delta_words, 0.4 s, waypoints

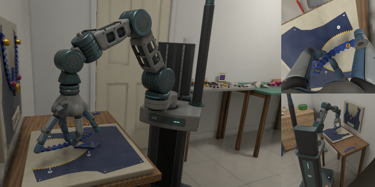R -214 316 626, 1 100 1, -75 0 67, 18, tips 0 -18 156, 106 0 151, 0 19 157, -106 0 151. Base. Camera 400, 1 22 97, 100 -6 0

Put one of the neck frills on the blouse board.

R right 4 down 4 near 50 ccw 2 close 14t500503498i500500500m500494497r500500500
